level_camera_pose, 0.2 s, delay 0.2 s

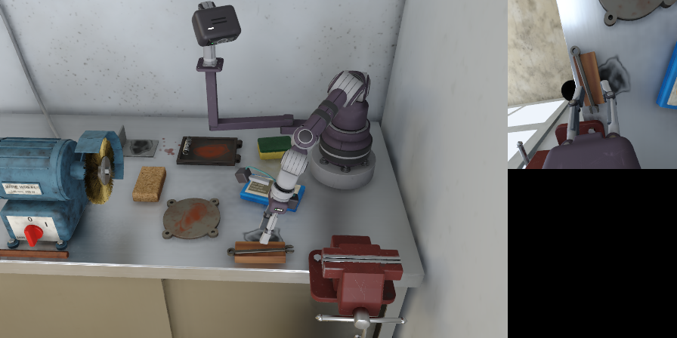R 23 725 710, -28 96 0, -3 -1 100, 28. Camera 796, 0 62 79, 100 0 0
R506681428472596500497499600028

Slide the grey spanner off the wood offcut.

R505685424469595498493500600028
